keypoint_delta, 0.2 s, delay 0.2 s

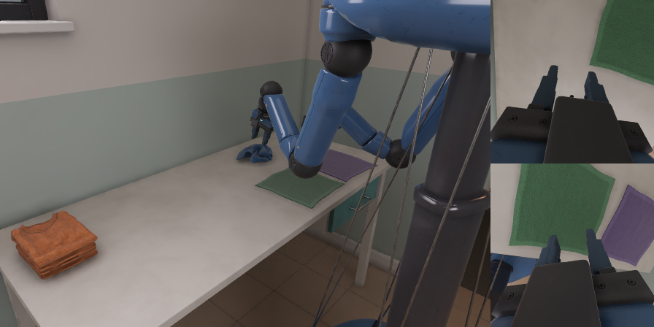R 254 478 1299, -9 93 36, 21 -33 92, 41. L 67 477 1343, -13 92 36, 75 33 -57, 43. Base. Camera 1484, 1 40 92, 100 -2 0

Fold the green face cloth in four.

R504531480488499484501511484 L503531502508499499496514468 B500500500
